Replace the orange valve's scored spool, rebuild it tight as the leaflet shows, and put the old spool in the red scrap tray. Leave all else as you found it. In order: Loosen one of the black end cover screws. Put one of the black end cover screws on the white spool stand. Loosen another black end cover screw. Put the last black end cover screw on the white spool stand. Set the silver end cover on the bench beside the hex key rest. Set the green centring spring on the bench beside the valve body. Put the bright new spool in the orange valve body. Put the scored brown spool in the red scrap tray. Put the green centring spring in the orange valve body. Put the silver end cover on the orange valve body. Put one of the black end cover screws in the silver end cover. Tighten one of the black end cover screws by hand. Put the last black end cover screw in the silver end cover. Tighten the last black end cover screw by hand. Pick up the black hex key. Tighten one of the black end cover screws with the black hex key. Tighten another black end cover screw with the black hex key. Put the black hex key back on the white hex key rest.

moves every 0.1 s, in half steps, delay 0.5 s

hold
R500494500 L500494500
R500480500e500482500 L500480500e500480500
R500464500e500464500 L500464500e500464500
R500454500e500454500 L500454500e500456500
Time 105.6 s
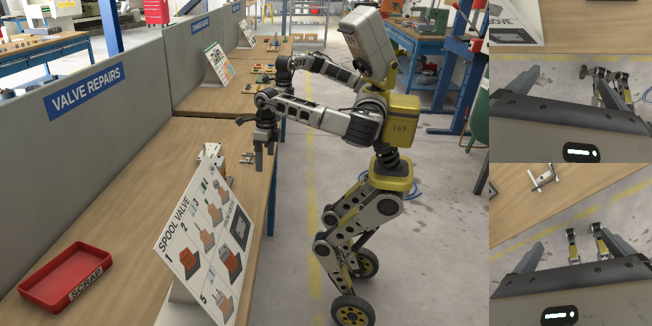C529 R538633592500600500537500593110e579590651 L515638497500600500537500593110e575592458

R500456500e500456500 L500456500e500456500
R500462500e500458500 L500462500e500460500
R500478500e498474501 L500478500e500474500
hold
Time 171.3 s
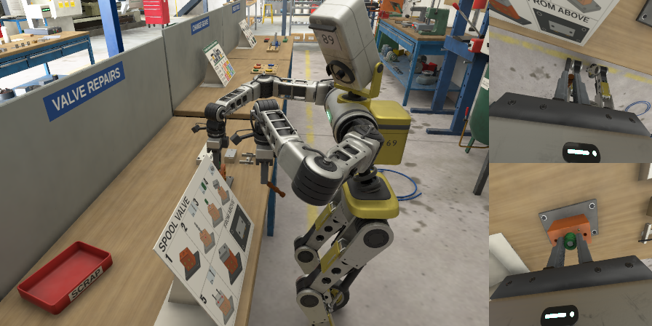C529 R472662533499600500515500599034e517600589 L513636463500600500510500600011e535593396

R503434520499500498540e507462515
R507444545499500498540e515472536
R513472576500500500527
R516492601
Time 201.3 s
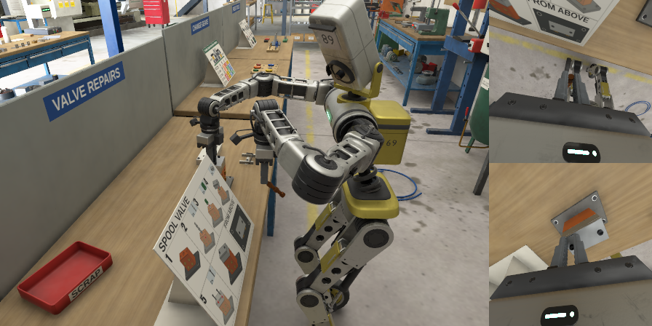C529 R467655527500600501545500589013e515596581 L512636464500600500510500600011e535592396

R456500518
R479500496
R515500476
R541500474e503490508
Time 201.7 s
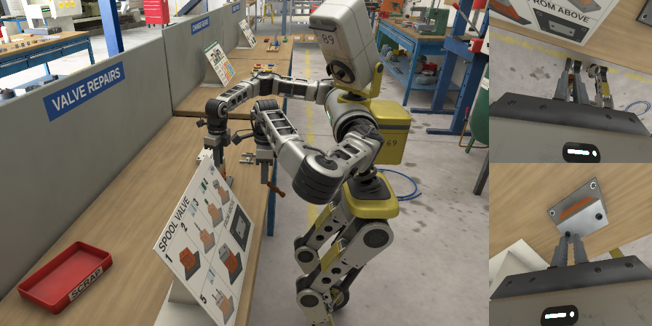C529 R474655525500600500544500590014e516596584 L513636463500600500510500600011e535592396

R543500487e506490521
R520498510e505494524
R484500525e504502515
R458500527e499502496
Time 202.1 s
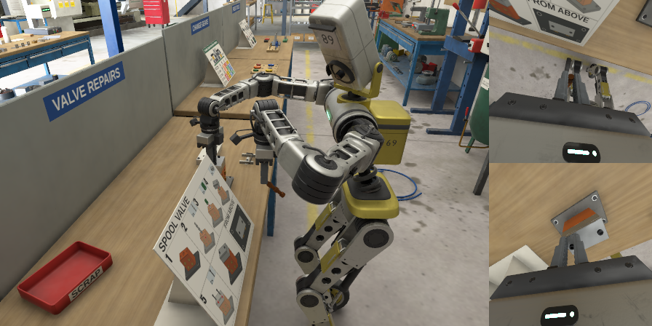C529 R467655527500600501545500589013e515596581 L512636464500600500510500600011e535592396

R456500518
R479500496
R515500476
R541500474
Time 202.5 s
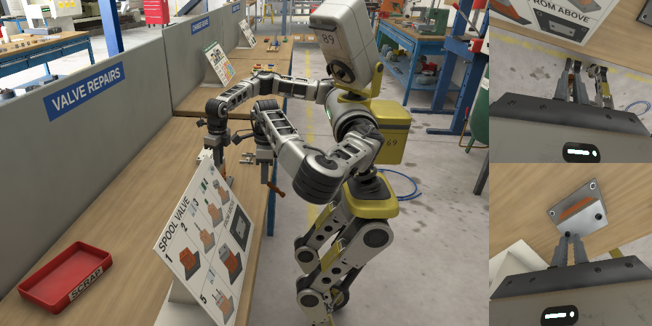C529 R474655525500600500544500590014e516595584 L513636463500600500510500600011e535592396

R542500488
R520498510
R484500525
R459500529
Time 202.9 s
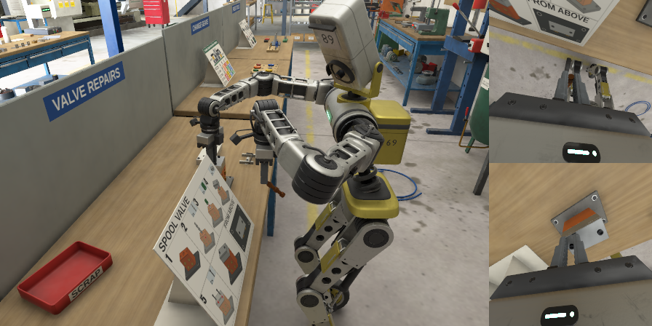C529 R467655527500600501545499589013e515595581 L512636464500600500510500600011e535592396

R456500518
R479500496
R513500477
R541500474
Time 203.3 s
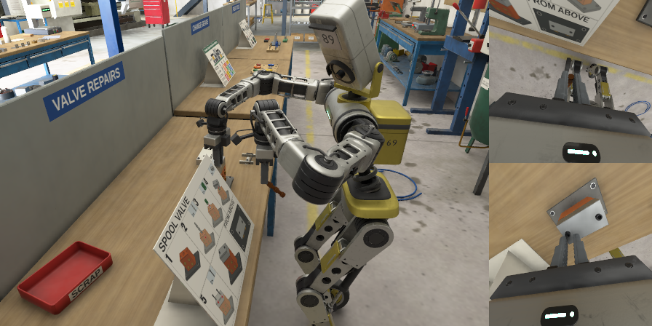C529 R474655525500600500544500590014e516595584 L513636463500600500510500600011e535592396

R549500485
R536500500
R488500524
R459500529
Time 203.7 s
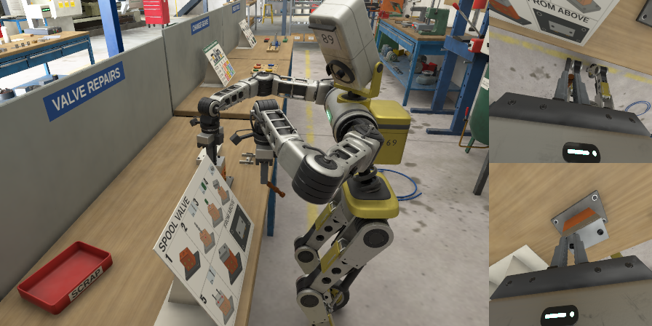C529 R467655527500600500545500589013e515595581 L512636464500600500510500600011e535592396

R457494526
R478486514503502500504
R502474499
R516466488
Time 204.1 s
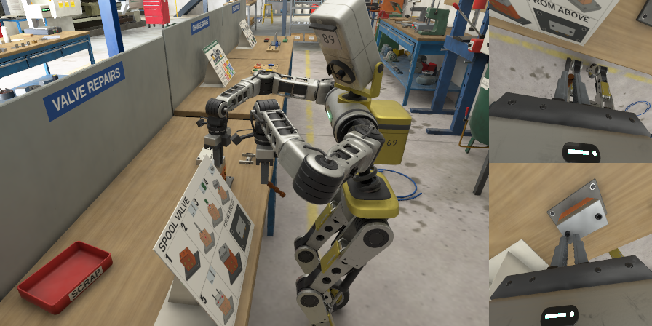C529 R474655526499600501544500590013e516595584 L513636463500600500510500600011e535592396

R513478487
hold
R500500500
hold
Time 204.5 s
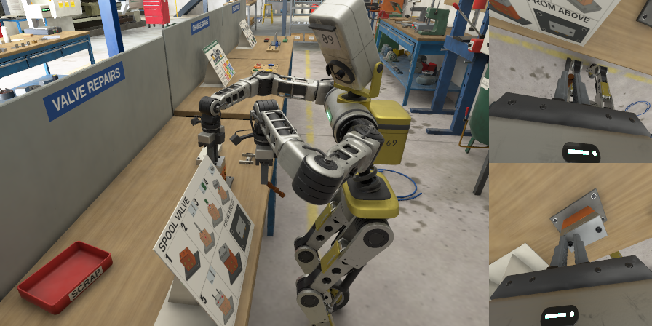C529 R468653528500600500544499590018e516594582 L512636463500600500510500600011e535592396

hold
hold
R515500519500500500506
R530502543
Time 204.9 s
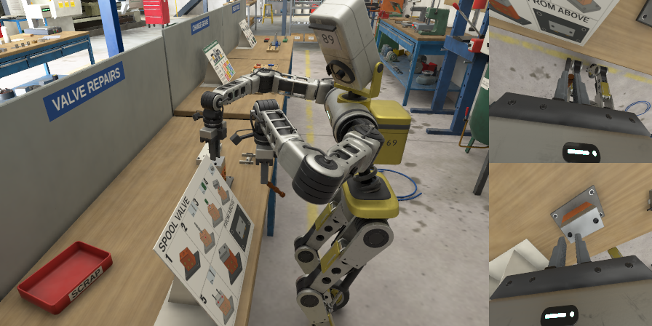C529 R470649526500600501544499590018e516593582 L513636463500600500510500600011e535592396

R547502572
R562502594
R572502604
R574502607e567494607
R570502602
R565502591
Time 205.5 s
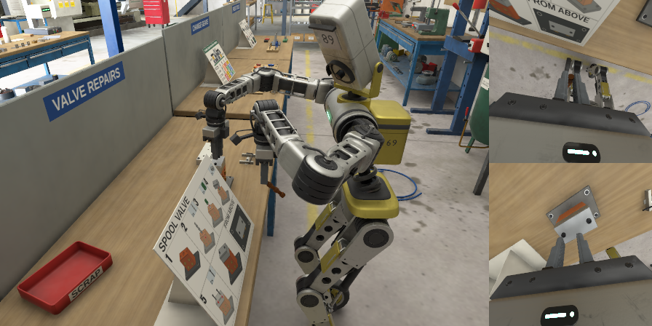C529 R474650531500600501544499590024e517592588 L512636463500600500510500600011e535592396

R548502569
R530504545500502500500
R517508525498510504500
R511516517496522508500
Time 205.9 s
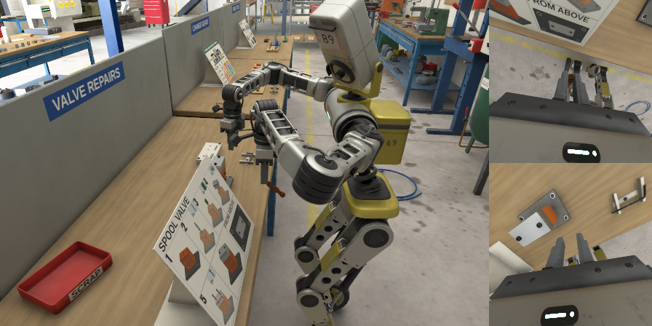C529 R490650554499600500544500590024e533592616 L513636463500600500510500600011e535592396

R509526518493538513500
R511536524489552518500
R513542527488560524500
R515542529488564524500
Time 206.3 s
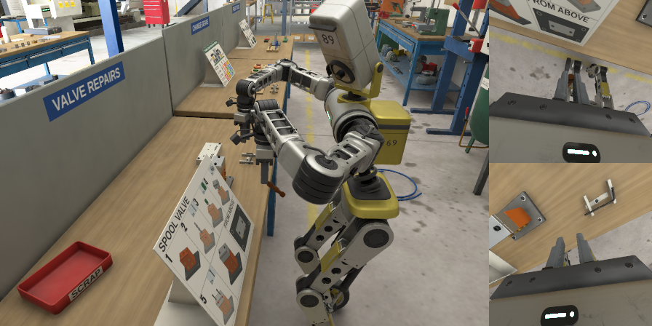C529 R500651567499600500546501589024e544593626 L512636463500600500510500600011e535592396

R514542532488564524500
R514542532487564525500
R514542532487564525500
R514540532487562525500e544516514
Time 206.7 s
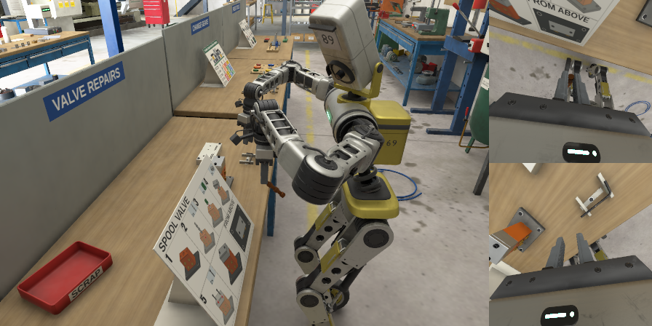C529 R502657572486599496570512570024e554598633 L512636463500600500510500600011e535592396

R514538532488558524500
R512532529490550520500
R509524521494538515500
R505514514497524510500
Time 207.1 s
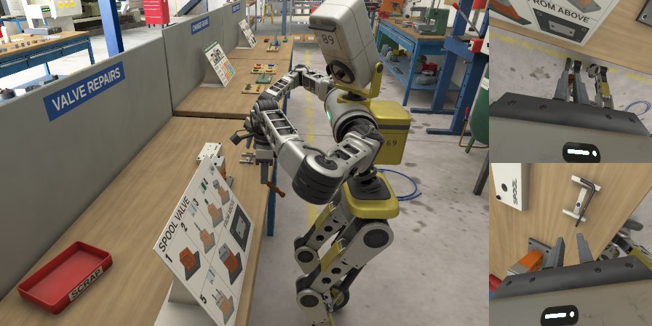C529 R505666579466594499590533529024e566604638 L512636463500600500510500600011e535592396

R502506506498512504500
hold
hold
hold
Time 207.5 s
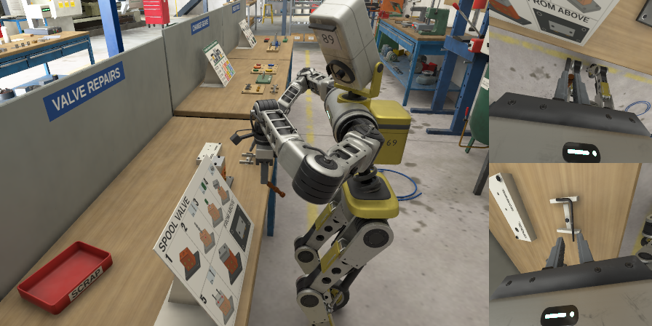C529 R508674585453588508587548489024e571607639 L513636463500600500510500600011e535592396

R502502499
R503502498
hold
hold
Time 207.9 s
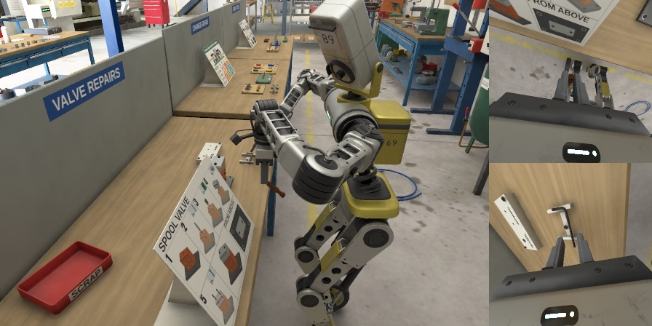C529 R508675586451587511585550482024e572607639 L513636463500600500510500600011e535592396

hold
R502500499500502500500
hold
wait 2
R500500500497500500500
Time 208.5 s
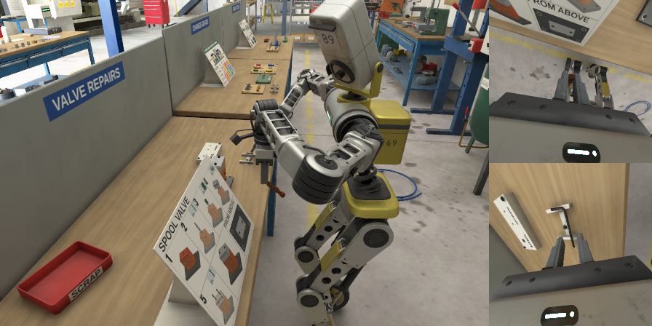C529 R509675586451587511585550482024e571608639 L512636463500600500510500600011e535592396

hold
hold
hold
R496504501502500499488
R491510502
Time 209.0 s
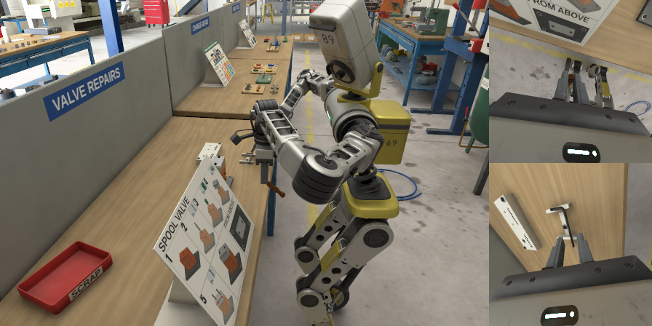C529 R509675586451587511584550481024e571608639 L512636463500600500510500600011e535592396

R491514502
R491518502
R485528504
R481536505
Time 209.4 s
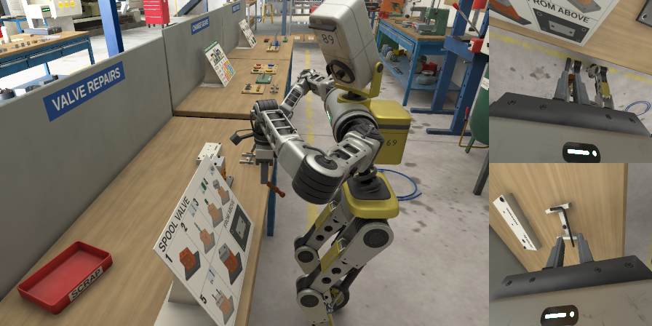C529 R509676586451587511585550480012e571608639 L513636463500600500510500600011e535592396

R484530505
R488518501
hold
hold
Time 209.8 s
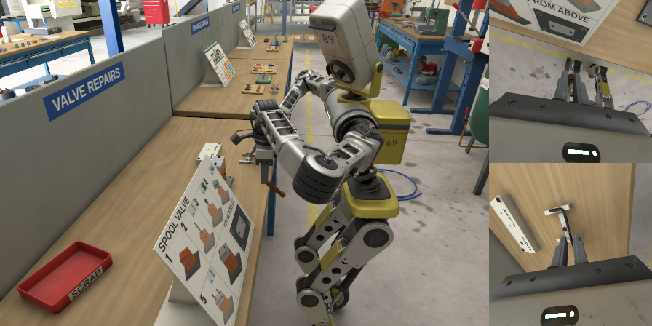C529 R506680586452587511585550481012e569609638 L513636463500600500510500600011e535592396

hold
R500500500501500502488
hold
hold
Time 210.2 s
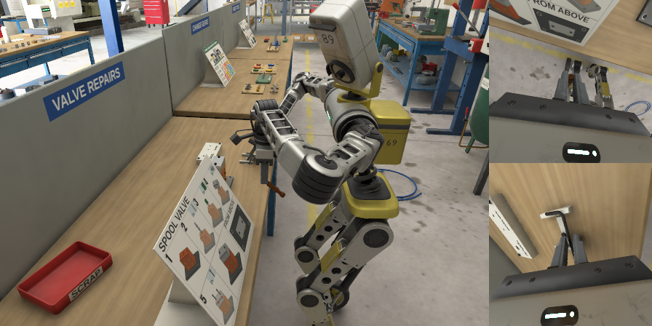C529 R504685587452587511585549481012e566611637 L512636463500600500510500600011e535592396

hold
hold
R500500500
hold
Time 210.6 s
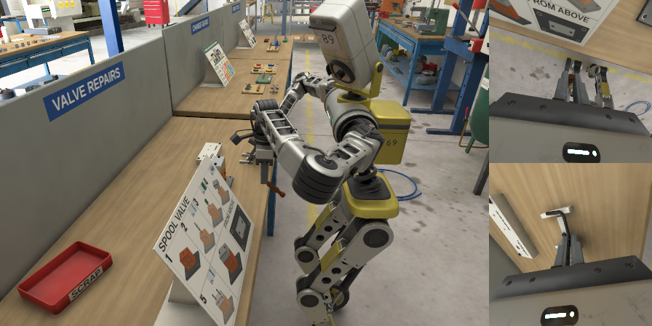C529 R504684587451586512584550481004e566611637 L513636463500600500510500600011e535592396

hold
R500480500494504495500
R502456499487510487500
R497428490477518477500
R487410477467526467500e486460498 Le500500500
R468412454458532459500
R446426433454536457500
R432440418453536455500
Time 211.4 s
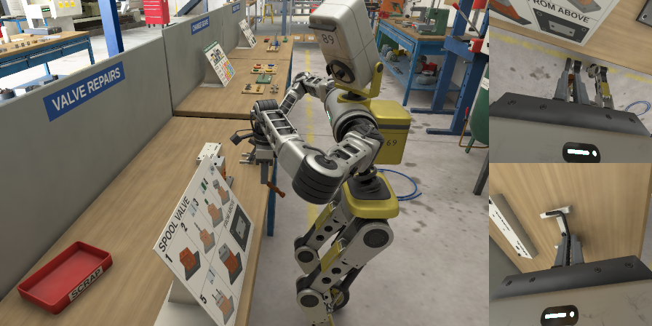C529 R504682587454588510585547477004e568609638 L512636463500600500510500600011e535592396

R428446412453536455500
R425446409453536455500
R424446410454536457500
R422446411454536457500 L500500500502500499500
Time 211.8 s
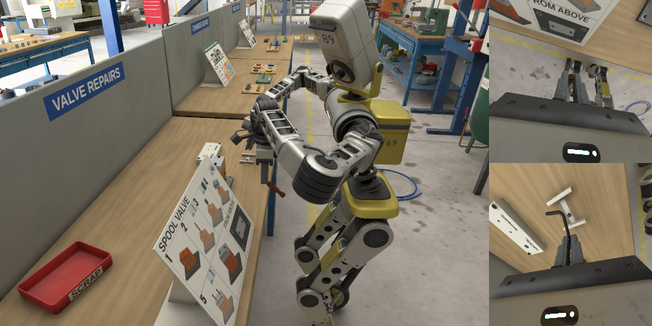C529 R499664580478597492586516451004e558602635 L513636463500600500510500600011e535592396

R422446414454536457500
R426450423457534460500
R433460433460532465500
R449492446466530468500
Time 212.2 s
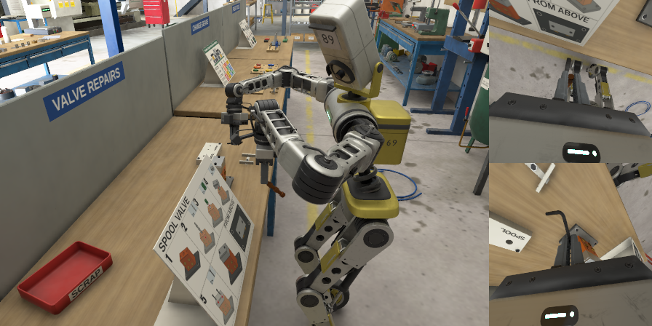C529 R483652561504592461567468433004e538602622 L513636463500600500510500600011e535592396

R464522462470526470500
R479536483479520479500
R492534496486512488500
R498520501
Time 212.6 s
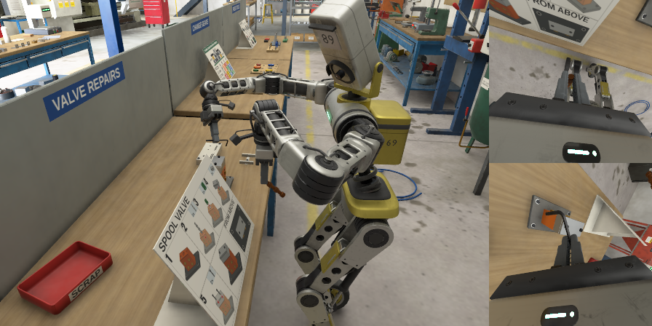C529 R466641544516570431534430437004e524606605 L512636463500600500510500600011e535592396

R500508500499502498500
hold
hold
R503506500504498502500
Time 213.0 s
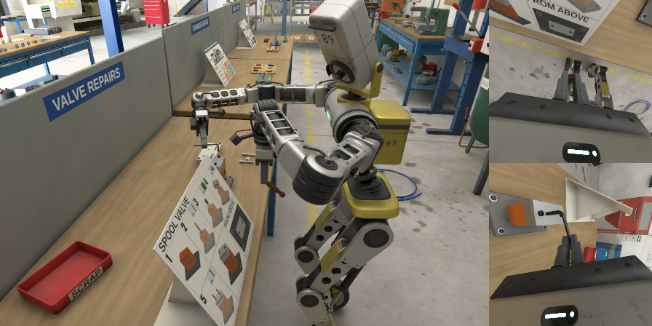C529 R460645537515552416510414449004e522614599 L512636463500600500510500600011e535592396

R504510499507498502500 L500498500
R500508497
R500506497
R502506499
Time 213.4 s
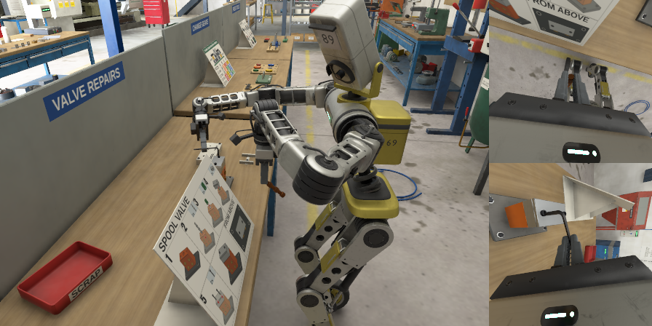C529 R460646536514550415508413451004e522615599 L512636463500600500510500600011e535592396

R506504501
R504504505
R502504509
R499506506
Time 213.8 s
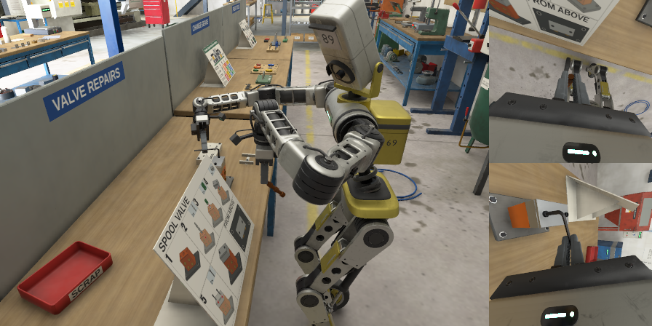C529 R460647536515552416509415448004e522614599 L513636463500600500510500600011e535592396

R497506500
R498506497
R499506496501502502500
R500506503501516502500
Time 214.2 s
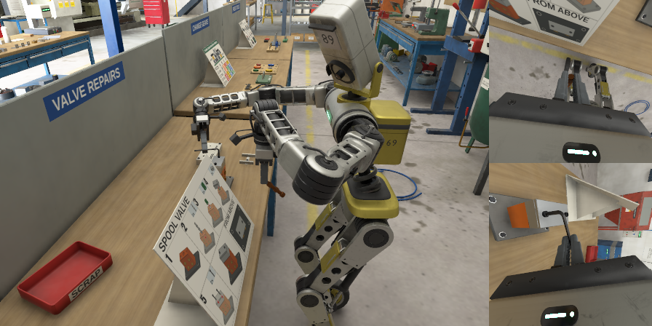C529 R460647536514552416509415448004e523614600 L512636463500600500510500600011e535592396

R499506516501530502500e538498566
R500504523501538502500
R499506526501540502500
R500506523500538500500
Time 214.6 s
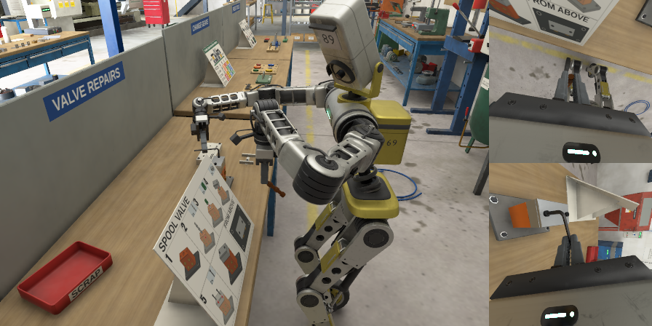C529 R460648536515552416508415448004e522614599 L513636463500600500510500600011e535592396

R500506520502538499500
R501506517503538500500
R503506518503540500500
R507506520503540500500
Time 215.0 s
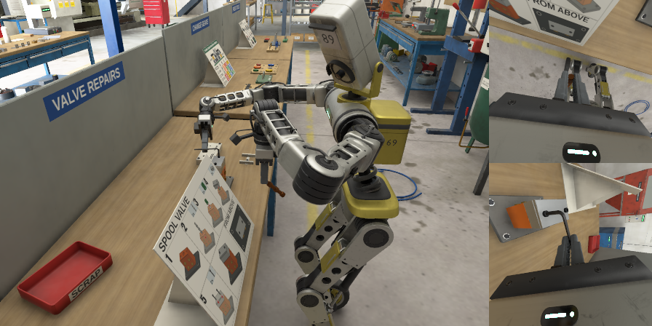C529 R459647539495552415497415448004e531614613 L512636463500600501510499600011e535592396

R509506521503538500500
R509506521503536500500
R509506521500536500500
R508502517500530500500e509434506
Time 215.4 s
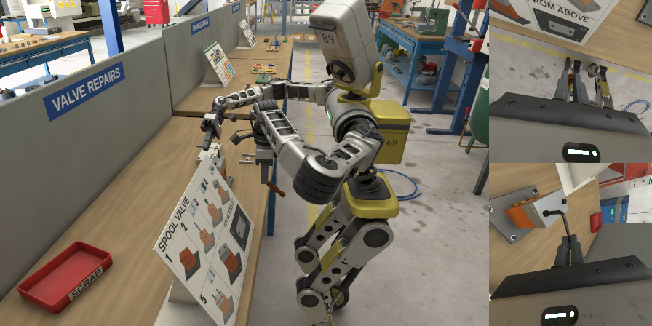C529 R459648543473552419483415450004e538612621 L513636463500600500510499600011e535592396

R507502512502522499500e499444496
R506502508502516499500e500470497
R506502508500516500500e506506505
R510502510502520499500e517538515
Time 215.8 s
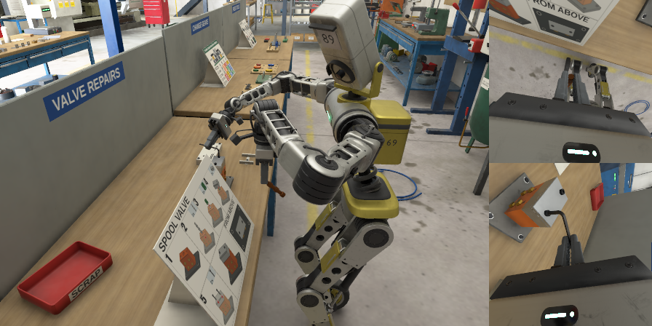C529 R461648547449553433468415458004e545602628 L513636463500600500510500600011e535592396

R514504512502530499500e519556515 Le500502500
R517502515500538500500e517552512 Le500502500
R519502515500540500500e511546504
R521502514500538497500e503546498
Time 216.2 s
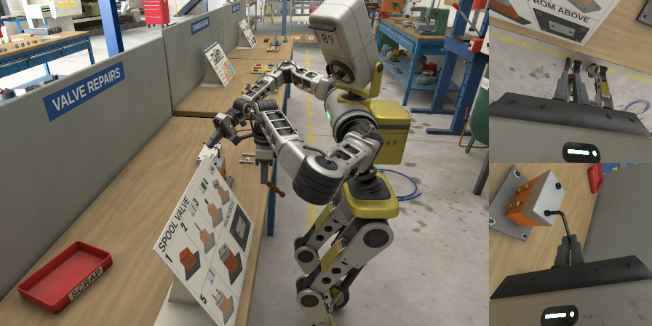C529 R462648549438552441462415464004e546596628 L512636463500600501510499600011e535592396

R521502514500538497500e497546492
R518502511499530498500e497540492
hold
hold
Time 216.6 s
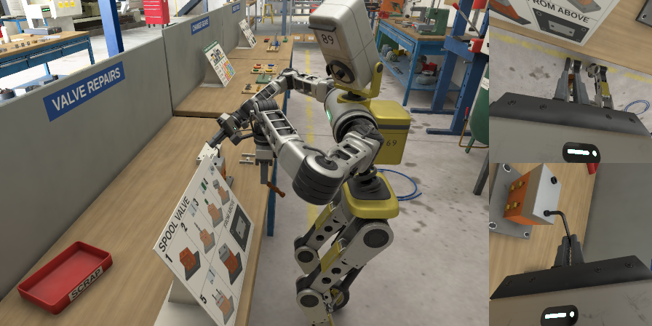C529 R464648551426552458456414473004e549607630 L512636463500600501510499600011e535592396

hold
R501502502500490497500e509502506
R493500498500480497500e513506507
R492494496500478497500
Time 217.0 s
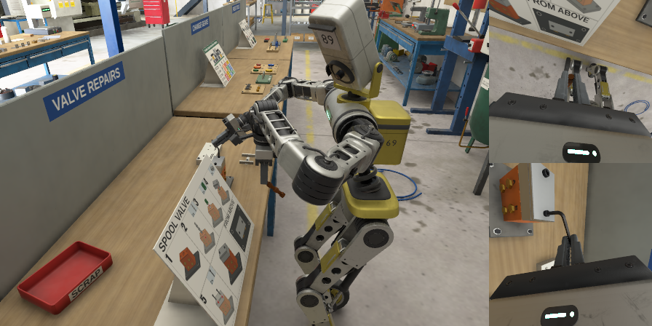C529 R467648552418551476451414485004e548615628 L512636463500600501510499600011e535592396

R493488498500484500500
R497482500501492502500
R499482498500494500500
R494486495502484499500
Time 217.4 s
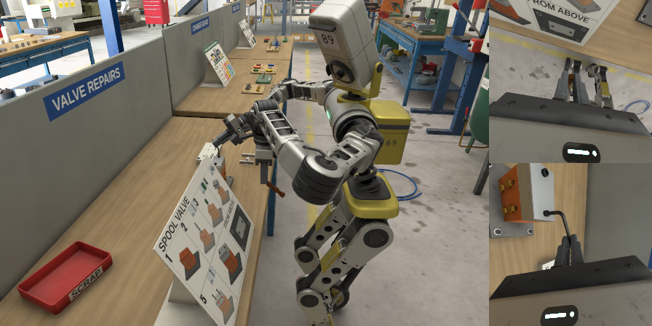C529 R466648552419552472451415483004e549615629 L512636463500600500510500600011e535592396

R490494493502472499500
R490498490500466500500
R489500488500464500500
R489500488500464500500
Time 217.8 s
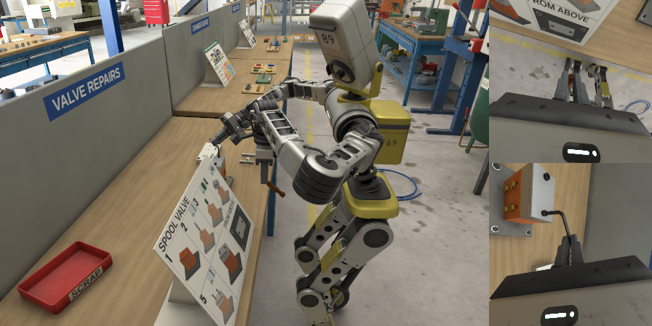C529 R465646552423552465453415478004e550613630 L512636463500600500510500600011e535592396

R489498488500464500500e483476491
R490498487500466500500
R493500485500466500500
R495502484500464500500
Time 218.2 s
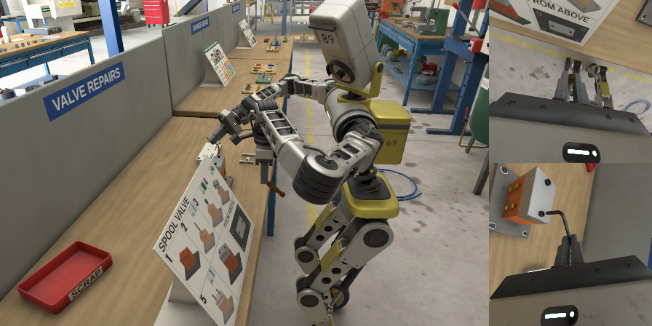C529 R463644550432553450458415468004e550608630 L512636463500600500510500600011e535592396

R497500482498462501500
R497502482498464501500
R498506484500464500500
R498506484500464500500
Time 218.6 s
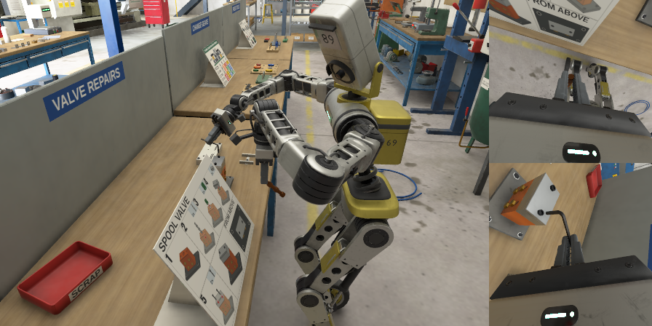C529 R461644547447553434467415458004e546608628 L512636463500600500510500600011e535592396

R498504484500464500500
R499504483500466500500
R501508484500468500500
R501508492500480500500
